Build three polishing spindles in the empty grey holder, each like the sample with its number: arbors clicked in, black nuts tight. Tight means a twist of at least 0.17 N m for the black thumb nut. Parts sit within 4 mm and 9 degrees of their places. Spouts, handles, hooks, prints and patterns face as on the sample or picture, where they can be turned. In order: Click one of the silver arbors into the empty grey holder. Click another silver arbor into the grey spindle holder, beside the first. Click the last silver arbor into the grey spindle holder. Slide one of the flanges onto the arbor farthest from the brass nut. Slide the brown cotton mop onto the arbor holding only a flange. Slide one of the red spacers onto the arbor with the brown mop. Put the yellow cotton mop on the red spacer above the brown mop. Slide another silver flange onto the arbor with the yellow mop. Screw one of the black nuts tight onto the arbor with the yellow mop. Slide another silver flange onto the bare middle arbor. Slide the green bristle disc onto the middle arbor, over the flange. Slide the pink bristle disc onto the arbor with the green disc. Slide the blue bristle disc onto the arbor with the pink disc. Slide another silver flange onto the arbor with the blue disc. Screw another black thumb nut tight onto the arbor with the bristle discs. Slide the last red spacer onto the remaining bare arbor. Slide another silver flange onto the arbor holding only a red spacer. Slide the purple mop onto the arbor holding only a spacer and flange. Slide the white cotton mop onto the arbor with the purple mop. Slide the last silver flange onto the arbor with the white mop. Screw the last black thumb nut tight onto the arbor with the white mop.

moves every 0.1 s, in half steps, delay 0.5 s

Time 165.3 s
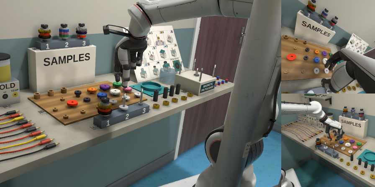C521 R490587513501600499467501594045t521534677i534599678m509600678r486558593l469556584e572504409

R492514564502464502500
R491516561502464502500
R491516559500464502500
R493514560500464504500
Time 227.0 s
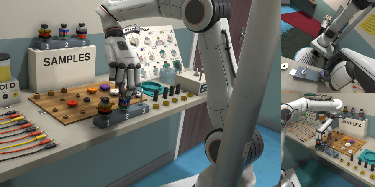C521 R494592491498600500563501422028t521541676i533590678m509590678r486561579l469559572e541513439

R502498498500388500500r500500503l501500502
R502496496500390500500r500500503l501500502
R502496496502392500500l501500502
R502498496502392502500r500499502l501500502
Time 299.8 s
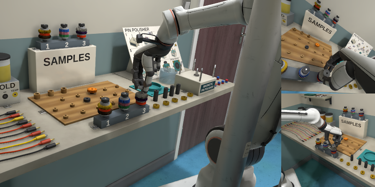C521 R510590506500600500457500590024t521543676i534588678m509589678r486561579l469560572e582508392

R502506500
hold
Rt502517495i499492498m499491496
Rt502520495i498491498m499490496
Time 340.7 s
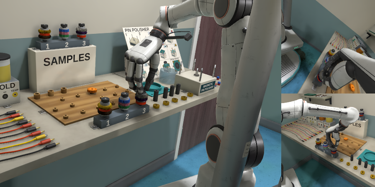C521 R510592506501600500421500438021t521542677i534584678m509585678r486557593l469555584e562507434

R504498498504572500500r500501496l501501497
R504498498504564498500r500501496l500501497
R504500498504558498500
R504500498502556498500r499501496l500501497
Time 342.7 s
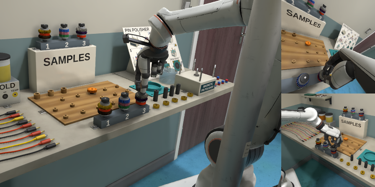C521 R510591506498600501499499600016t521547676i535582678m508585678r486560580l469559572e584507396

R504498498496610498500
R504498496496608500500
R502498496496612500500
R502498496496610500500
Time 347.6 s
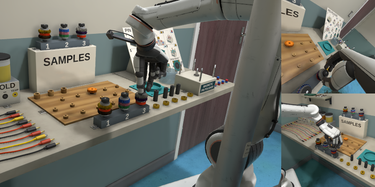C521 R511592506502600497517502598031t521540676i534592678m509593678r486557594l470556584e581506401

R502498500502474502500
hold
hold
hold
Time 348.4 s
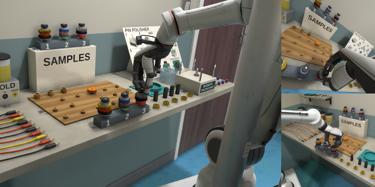C521 R511591506502600499457502590031t521540676i534592678m509593678r486557594l470556584e582507393

Rt500504500i500501500m500496500
Rt500504500m500499500
Rt500501500
Rt501512496i499493498m500494497r500500498l500500499
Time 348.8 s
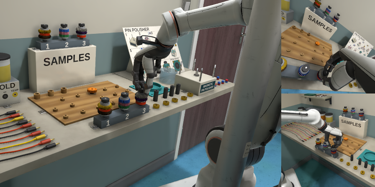C521 R511591506502600499457501590025t521543676i534590678m509588677r486557594l470556584e582507392

Rt502525491i498486496m499487494r500500496l500500496
Rt503529489i497484495m499484493r500500496l501501496
Rt503531487i497483494m499483492r500500496l501501496
R500498498500510500500t504532486i497482494r500500496l501501496
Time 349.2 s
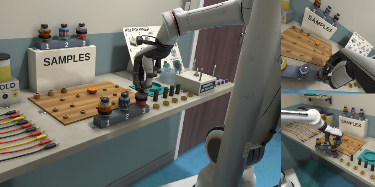C521 R511591506502600499457501590021t522547677i534591678m509587678r486557594l470556584e582507392

R500498498498524500500t504532487r499500496
R498498500498538500500r499501496l500501497
R498498500500548500500m500484492r500501496l500501497
R500498500500554498500
R500498500500560498500t509531488i496484495m500483492r500501496l500501497
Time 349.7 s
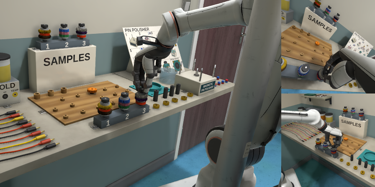C521 R511592506502600499458501591015t521550675i534589678m508584677r486557588l470557579e582508392

R500498502500564498500t510528489i496486495m500484492
R502498502500564496500t511525491i497488496m499485493r499502498l500501498
R502496502498566496500t513527490m499483492r499502499l500501499
R504496502498568498500t513531488i497487495m498482491
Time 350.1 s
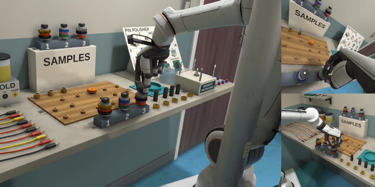C521 R511592506501600499487501599014t517551675i535587677m508585678r486558583l470558575e583507396

R504498502498566498500t513533487i496485495m499484492r500502499
R504496502500566498500t514533487m500489495
R504496502500566496500t517532487m500489495
R504498500500490500500t521532487
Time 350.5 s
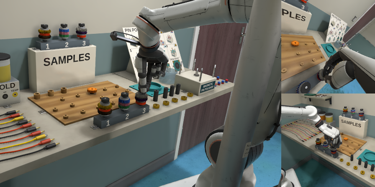C521 R511592505501600500534500594014t516550675i534586677m509584677r486559580l469559573e577505406

R502498500498462502500
Rt522533487i497484494
Rt517532487i496481493m500495498
hold
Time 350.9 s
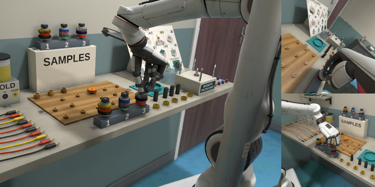C521 R510592506501600500573499568011t510551674i535585677m509581676r486561579l469560572e565505416

R498498504500504500500t518533486m500496498
R498498504500528500500
R497498506500552500500
R497498508500562500500t519532487m500497499
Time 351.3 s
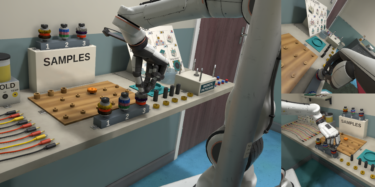C521 R511592505500600500566500575009t516551675i534588678m508576674r486561579l469560572e570504412

R499498508500566500500
R499498508498566500500t512531488i497481494m499491497
R499498508498566500500
R501498506498566500500
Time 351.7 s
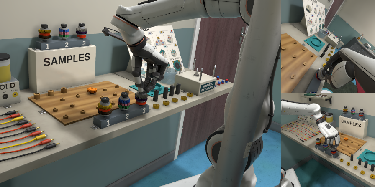C521 R511592505500600500575500566008t515552674i533588678m508575674r486561579l469560572e565505416

R502498504498568500500
R500498504498566500500t518530489i497482494m500489495
R499496506500564500500i497483494m500489495
R501496506500564502500
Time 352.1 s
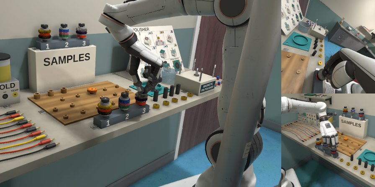C521 R510592505500600501597500524003t508556673i534586677m508575674r486561579l469560572e554507426

R503496506498566502500t518528489i496484494m500487494
R501496506498566502500i496484494
R501496508500566502500t519527490
R501496506500566502500
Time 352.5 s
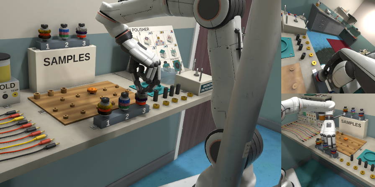C521 R510592505501600501597499474000t506559672i534582677m508575675r486561579l469560572e546511436

R501498506500566502500
R502500504500562502500t518515494m498483491
R502500504500558502500t518514495i496485494m498480491
R499500506500544504500
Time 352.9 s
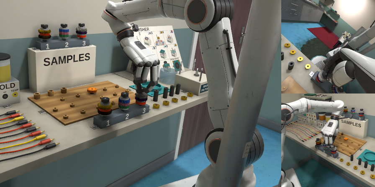C521 R510592505502600500574499432000t505568669i534580677m509576676r486561579l469560572e545514444

R499500506502528504500
R501502506502514502500
Rt517513496i497487495
hold
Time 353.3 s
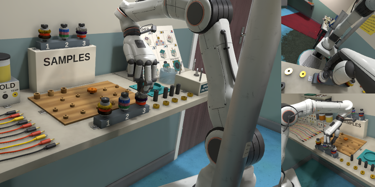C521 R510591505502600500534499406000t506574667i533577676m510581678r486561579l469560572e547515448

R499502506m495477489
R500500500500500500500t518513495i497486494
hold
R500500502t518514495m499476488
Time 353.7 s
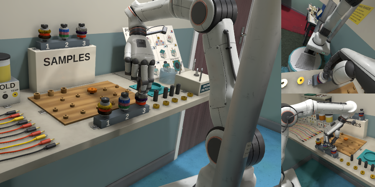C521 R510591505501600499515499401000t506576666i533576676m512582680r486561579l469560572e549515448

hold
R500500500500500500500
Ri498488495
Rt519514494
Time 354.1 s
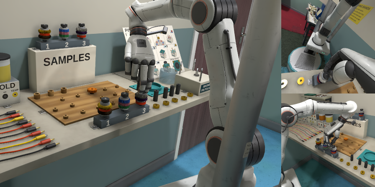C521 R511591505501600499515499401000t506575667i532575676m508582680r486561579l469560572e549514448

Rm500477488
Rt516514493m500478489
R500500504502494502500t516508495i498492496m500482491r500499501l501499501
R497502508502488502500t513490502i500504500m500496496r500498506l500500504
R497502510502482502500t510471506i501514501m500511500r500497511l501497509
R497500510502474502500t509464508i502515502m499514501r500497511l501497510
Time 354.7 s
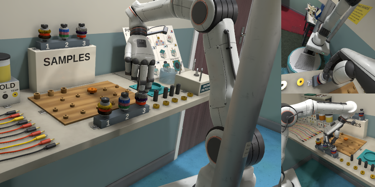C521 R511591504502600499514499401000t506575667i533573676m508582680r486561579l469560572e549514448

R503500508502462500500t511462510i501515502
R507504511500446500500t513464511i500507501m500504500r500500503l501499504
R507506513500426500500t513464511m500500499r500500502
R507508513502404500500t515463512i499499500m500499499
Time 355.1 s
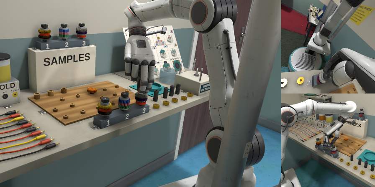C521 R510591505501600499522499402000t510573664i533580676m509584679r486559585l469558577e548515448

R506508505500392498500t517474506m500499499
R502500498498390498500t501504501m500499499
R502496498498388500500t495514499m500499499
R502496498500386500500t492515498
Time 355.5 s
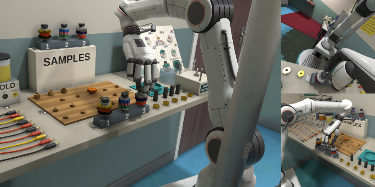C521 R510590505500600500558500418027t516546672i534593678m509595680r486557593l470556584e545514446

R502496498500388500500t496508499
R502498498500388500500t498504500m500499500
R502498498500388502500
R502498496500392502500t500501500
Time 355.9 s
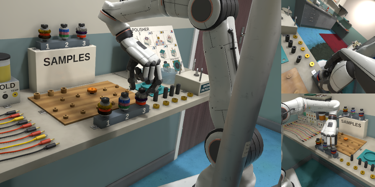C521 R510592506500600499599500487040t525532678i533592678m509593679r486557594l470555585e548510433

R502498496500396502500
R502498498500398504500
R502498498502406504500
R504498498502422504500
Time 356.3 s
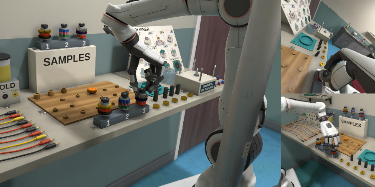C521 R510592506501600499576500565031t521540677i533592678m509592678r486557594l470555585e565505416

R502498500502436504500
R502498500502444504500
R502496500502450502500
R502496502502456502500
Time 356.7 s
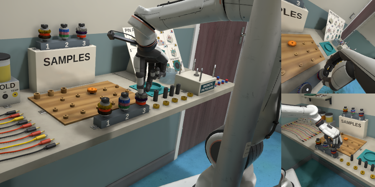C521 R511592505501600498512501599030t521541677i533592678m509592678r486557594l470555585e581506401

R502496502502470502500
R502498502
hold
hold
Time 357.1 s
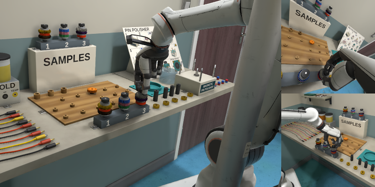C521 R511592505502600499469502595030t521541677i533592678m509592678r486557594l470555585e583507393

hold
hold
hold
R500500502
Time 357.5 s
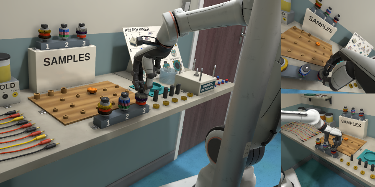C521 R511591506501600500457501590030t521541677i533592678m509592678r486557594l470555585e582508392

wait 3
Rt500505500i500495500m500494499
hold
Rt500505500i500495500m500494500
Rt500504500i500499500m500495500
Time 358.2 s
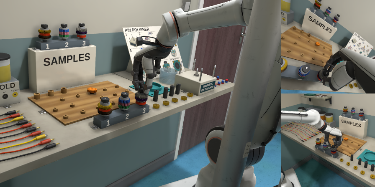C521 R511592506501600500457500590030t521541677i533592678m509592678r486557594l470555585e582508392

Rt500505499i500497499m500498499
Rt502518494i499491497m500492496r500501497l500500497
Rt502526491i498487496m499488494r500500496l501500496
Rr500500496
R500498500500506502500i498486496m499486494r500500496l501501496
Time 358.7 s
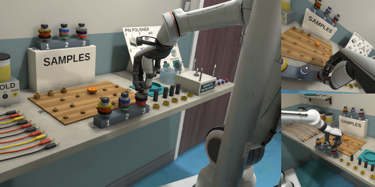C521 R511591506501600500457500590021t521545677i534588678m509586679r486557594l470555585e582508392

R502498500500516500500t503524492r500500496
R502498498498528500500i498487496r500500496l501501497
R500498498498540500500t504526491r500501496l500501497
R500500498500548498500t506532488i497484494m500483492r499501496l500501497
R502500500500554498500t508535486i496483493m499480490r499501496l500501497
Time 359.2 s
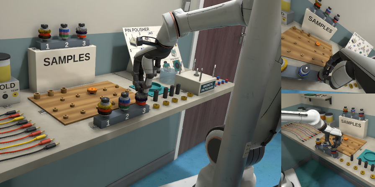C521 R511592506501600500457500590018t521547676i534587678m508587678r486557590l470556581e582508392

R502498500500560498500i496484494r499501497l500501497
R504498500498566498500t511534487r500501497
R504498500498566498500t513533487r500502498l500501498
R506496501498566498500
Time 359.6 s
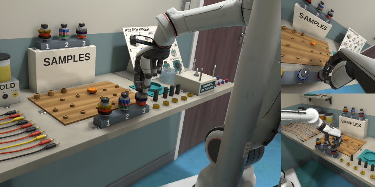C521 R510592506500600500480500598018t518548676i534585678m509587678r486558584l470557576e584507395

R506496501496564498500t518533488m500479490r499502499
R508496499496552498500t521533488
R504498498500482500500t524533487m499478489
R504498496t526533487
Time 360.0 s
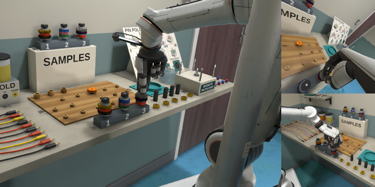C521 R510592506499600501525499597015t513549675i534583677m508587678r486559580l469559573e579505404

hold
Rt524534487i496484494
hold
R504498500498508502500t525534486
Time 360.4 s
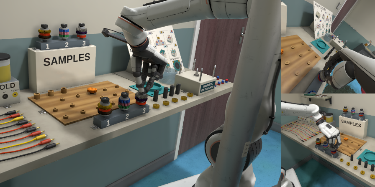C521 R509592506500600502557499582013t508550674i534581677m510587678r485560579l469559572e574504408

R502498500498526502500
R502498500498540500500t526534486
R502498500498544500500t527535486
R498498500500542502500i495483493m499481490
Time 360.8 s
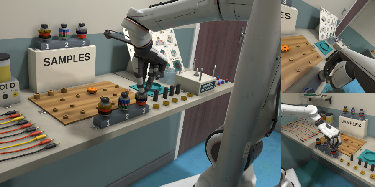C521 R510592506500600502544498590014t512550675i535583677m509587678r485560579l469559572e576505407

R496498502498544502500t526534485i495481492m499487493
R496498504498544500500
R498498502498544500500
R498498502498542500500
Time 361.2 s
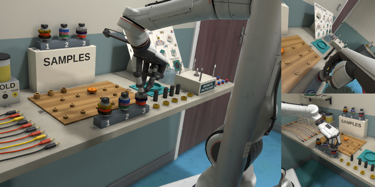C521 R510592506499600502560499580013t513550675i535583678m508584677r485560579l469559572e571504411

R502500500500492500500
R502498498
hold
Ri494480492
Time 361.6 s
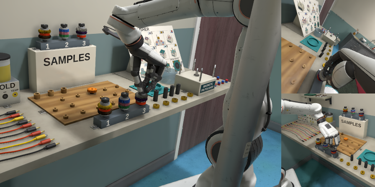C521 R510592506499600502581499558009t509552674i535583677m508582676r485560579l469559572e563505418

hold
Rt521523493i495486495m500490496
Rt507507499i499496499m500497499
R502496500t500499500i501500500m500501500
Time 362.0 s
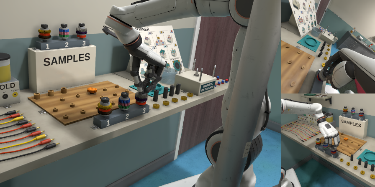C521 R510592506499600503580499560008t509553674i536583677m507581675r485560579l469559572e564505416

Rt501499500i501501500
R500494500t502498500i500503500m500501500
R500486500t502498500i500503500m500502500
R502476500t505492501i500507500m500507500r500499502l500499502
R502456500t510486502i498511500m501514501r500499505l501498505
R502442500t510489502i498508500m501511501r500499505l500498504
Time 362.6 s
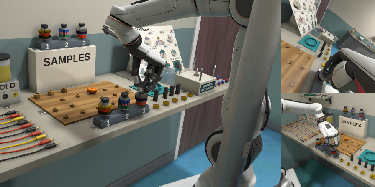C521 R510592506499600503581499559011t507551674i536583677m507583676r485560579l469559572e564505417

R502432498t507494501m501504501r500498509l501498507
R502430500t504499501l501499505
R500432500r500501505l501500504
R500438500i500500501r500500503l501500502
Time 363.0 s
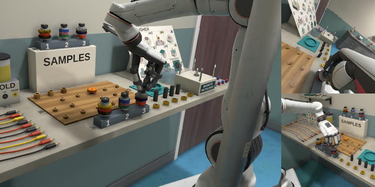C521 R510588506499600503581499558022t511545674i536589677m508589676r485560581l469559573e565504416

R502452500r500500503l500500502
R502470500t501500500r500499502l500500502
R502488500l501500502
Rr500499501
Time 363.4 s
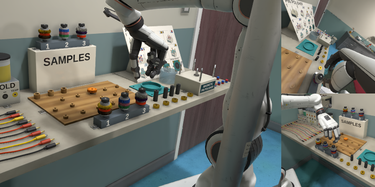C521 R510573506499600503581499558038t520537676i534596677m509596677r486558590l469556581e566504415

Rl501499501
hold
hold
hold
